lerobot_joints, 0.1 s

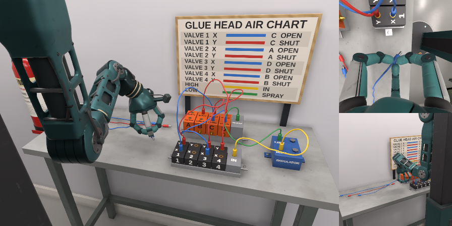R joints -17 -4 112 -37 -84 -145, 385 -6 93, -8 -23 -97, -89 46 -3, 10, tips 0 -14 136, 10 6 135, -12 7 136. Torso joints 827. Base. Camera -189 -326 534, 80 35 -48, 37 -93 -5
{"j1.pos": -17.0, "j2.pos": -3.7, "j3.pos": 111.5, "j4.pos": -37.0, "j5.pos": -83.6, "j6.pos": -144.7, "grip.pos": 7, "thumb_x.pos": 0.0, "thumb_y.pos": -14.1, "thumb_z.pos": 135.7, "index_x.pos": 9.7, "index_y.pos": 5.6, "index_z.pos": 134.7, "middle_x.pos": -12.3, "middle_y.pos": 7.1, "middle_z.pos": 135.6, "t1.pos": 826.6, "forward.pos": 0.0, "left.pos": 0.0, "turn_left.pos": 0.0}

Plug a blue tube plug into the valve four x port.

{"j1.pos": -10.0, "j2.pos": -13.4, "j3.pos": 122.0, "j4.pos": -39.3, "j5.pos": -81.7, "j6.pos": -136.3, "grip.pos": 0, "thumb_x.pos": 0.0, "thumb_y.pos": -10.2, "thumb_z.pos": 132.8, "index_x.pos": 9.3, "index_y.pos": 5.4, "index_z.pos": 134.9, "middle_x.pos": -7.3, "middle_y.pos": 2.1, "middle_z.pos": 130.6, "t1.pos": 826.7, "forward.pos": 0.0, "left.pos": 0.0, "turn_left.pos": 0.0}
